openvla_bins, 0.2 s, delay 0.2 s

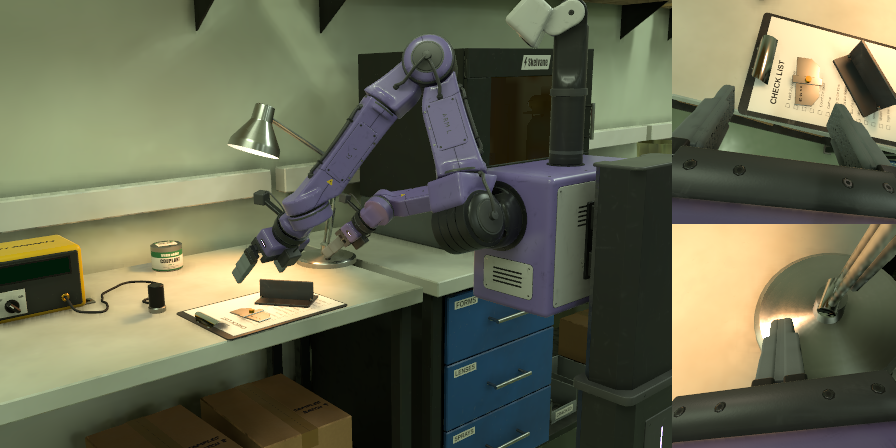R -21 77 1960, -69 58 44, 41 -20 89, 0. L -152 90 1429, -48 58 66, 73 -16 67, 94. Camera 518, -2 -98 -21

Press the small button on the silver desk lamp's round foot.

129 123 126 128 128 128 0 128 128 128 128 128 128 255
